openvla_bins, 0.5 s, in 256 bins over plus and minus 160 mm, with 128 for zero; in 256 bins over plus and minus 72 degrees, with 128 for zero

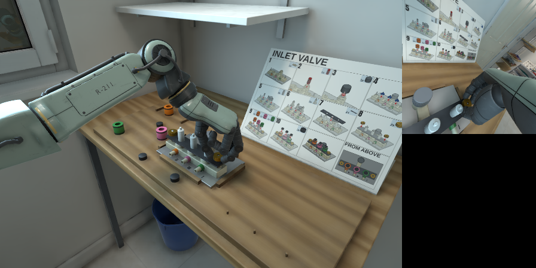R 42 48 611, 4 85 52, 98 6 -19, 17, tips 20 38 149, 31 74 150, 7 73 150, -13 51 68. Base. Camera 448, -2 -86 -52

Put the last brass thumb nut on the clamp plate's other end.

128 128 128 126 83 101 49 128 122 129 129 132 129 128 132 129 128 128 128 128 128 128
